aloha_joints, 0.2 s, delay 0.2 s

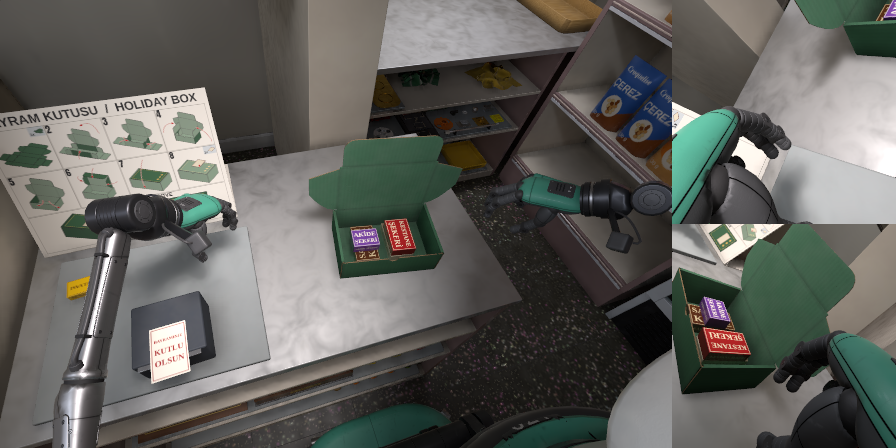R joints 26 99 -41 125 115 -18 -34, 428 -263 164, 21 20 -96, 71 64 29, 46, tips 15 17 124, 24 77 126, 6 77 125, -10 40 66, -21 39 60. L joints 39 50 -24 90 74 -71 -27, 551 292 129, 0 -2 -100, -75 66 -1, 68, tips 15 -5 125, 24 -88 125, 6 -89 126, -10 -40 66, -22 -40 59. Torso joints 284. Base. Camera 148 205 696, 54 -21 -81, -29 -95 5
[0.677, 0.871, -0.414, 1.563, 1.288, -1.243, -0.469, 0.71, 0.015, -0.005, 0.125, 0.024, -0.088, 0.125, 0.006, -0.089, 0.126, -0.010, -0.040, 0.066, -0.022, -0.040, 0.059, 0.460, 1.730, -0.719, 2.186, 2.010, -0.314, -0.597, 0.48, 0.015, 0.017, 0.124, 0.024, 0.077, 0.126, 0.006, 0.077, 0.125, -0.010, 0.040, 0.066, -0.021, 0.039, 0.060, 0.284, 0.000, 0.000, 0.000]

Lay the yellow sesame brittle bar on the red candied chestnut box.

[0.620, 0.975, -0.314, 1.433, 1.209, -1.146, -0.296, 0.71, 0.015, -0.005, 0.125, 0.024, -0.089, 0.125, 0.006, -0.089, 0.126, -0.010, -0.041, 0.065, -0.021, -0.040, 0.059, 0.459, 1.730, -0.719, 2.187, 2.008, -0.314, -0.596, 0.48, 0.015, 0.016, 0.124, 0.023, 0.077, 0.126, 0.006, 0.077, 0.125, -0.010, 0.041, 0.065, -0.021, 0.039, 0.060, 0.284, 0.000, 0.000, 0.000]
